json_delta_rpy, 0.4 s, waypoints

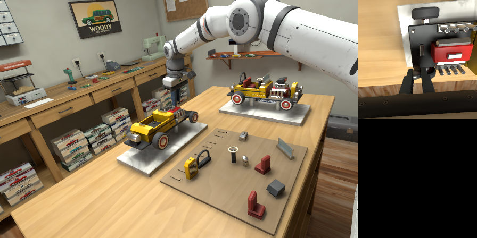R 801 -223 123, 18 0 -98, -2 100 0, 15. Camera 213 403 451, 62 -66 -43, -77 -62 -15

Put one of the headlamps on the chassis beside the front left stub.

{"arm": {"position": {"x": 0.4, "y": -0.2, "z": -14.9}, "rotation": {"roll": 0.0, "pitch": -0.1, "yaw": 0.2}, "grip": 0.00}}
